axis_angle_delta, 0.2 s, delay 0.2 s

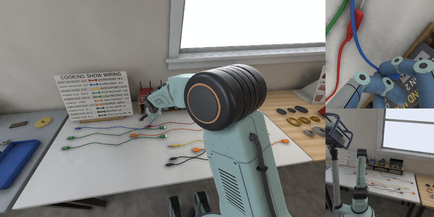R 548 190 30, 38 0 -92, 92 0 38, 15, tips 0 28 102, 9 3 131, -8 3 131. Base. Head -8 45. Camera 61 199 596, 70 -10 -71, -14 -99 0

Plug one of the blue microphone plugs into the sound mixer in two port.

position: 0.9 -0.3 -0.2; rotation: 0.03 0.79 0.62 4.9; gripper: 0.0; thumb: 0.0 0.0 0.0; index: -0.6 0.1 -0.2; middle: 0.7 -0.2 -0.5
base: 0.0 0.0 0.0
head: 0.0 0.1
